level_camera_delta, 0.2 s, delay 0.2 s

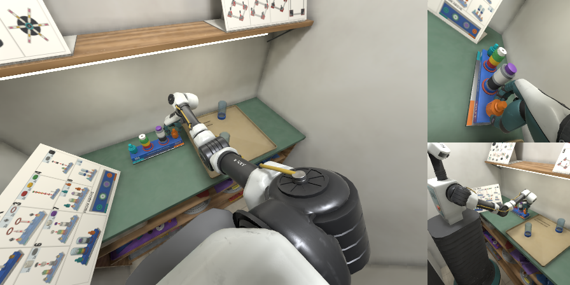R -217 593 553, 0 100 0, -100 0 -3, 28, tips 15 25 124, 24 68 126, 6 68 125, -10 41 64, -21 39 58. Base. Head -38 50. Camera 669, 1 77 63, 100 -1 0

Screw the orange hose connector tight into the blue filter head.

R500501501500537500484t501513497i499494498m500494498r500500496l501501497 B500500500
